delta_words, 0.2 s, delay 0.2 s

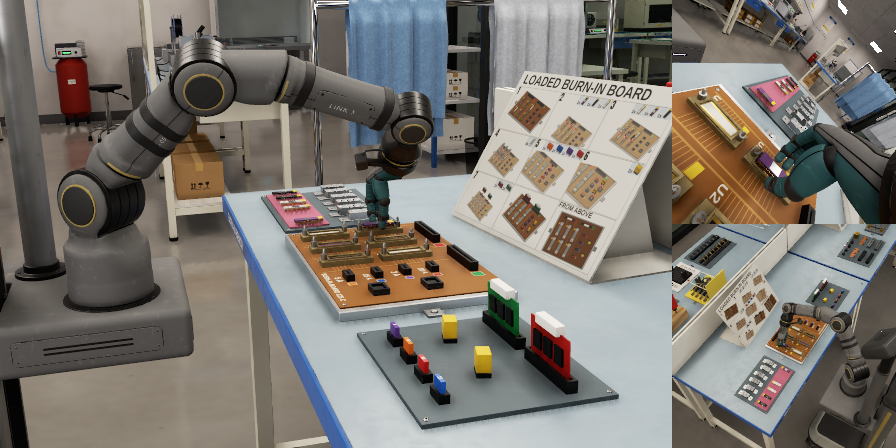R 63 345 1287, -3 100 2, -27 -2 96, 20, tips 12 23 104, 17 56 105, 3 56 105. Base. Camera 1185, -1 26 96, 100 3 0

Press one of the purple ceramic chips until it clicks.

R right 3 up 10 near 16 open 1t500500500i500500500m501501500
